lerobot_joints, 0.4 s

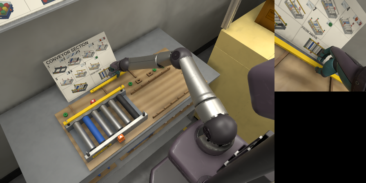R joints 20 87 46 56 81 -24 -123, 782 19 58, 6 0 -100, 100 1 6, 23, tips 15 27 124, 24 66 125, 6 66 125, -10 40 66, -22 39 59. Torso joints 877. Base. Camera 8 420 1130, 44 -33 -83, -61 -79 -1
{"j1.pos": 20.1, "j2.pos": 87.1, "j3.pos": 45.9, "j4.pos": 55.7, "j5.pos": 80.8, "j6.pos": -24.5, "j7.pos": -123.5, "grip.pos": 24, "thumb_x.pos": 14.9, "thumb_y.pos": 27.4, "thumb_z.pos": 124.3, "index_x.pos": 23.8, "index_y.pos": 65.6, "index_z.pos": 125.3, "middle_x.pos": 6.1, "middle_y.pos": 65.9, "middle_z.pos": 125.0, "ring_x.pos": -9.9, "ring_y.pos": 39.9, "ring_z.pos": 65.8, "little_x.pos": -21.6, "little_y.pos": 39.2, "little_z.pos": 59.5, "t1.pos": 877.4, "forward.pos": 0.0, "left.pos": 0.0, "turn_left.pos": 0.0}

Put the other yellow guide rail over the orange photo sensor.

{"j1.pos": 19.6, "j2.pos": 89.4, "j3.pos": 45.2, "j4.pos": 53.7, "j5.pos": 80.0, "j6.pos": -22.9, "j7.pos": -122.9, "grip.pos": 24, "thumb_x.pos": 14.7, "thumb_y.pos": 27.8, "thumb_z.pos": 124.0, "index_x.pos": 24.1, "index_y.pos": 65.6, "index_z.pos": 124.9, "middle_x.pos": 6.1, "middle_y.pos": 65.7, "middle_z.pos": 124.7, "ring_x.pos": -10.0, "ring_y.pos": 40.0, "ring_z.pos": 65.5, "little_x.pos": -21.4, "little_y.pos": 39.3, "little_z.pos": 59.5, "t1.pos": 877.4, "forward.pos": -0.2, "left.pos": 0.2, "turn_left.pos": 0.0}
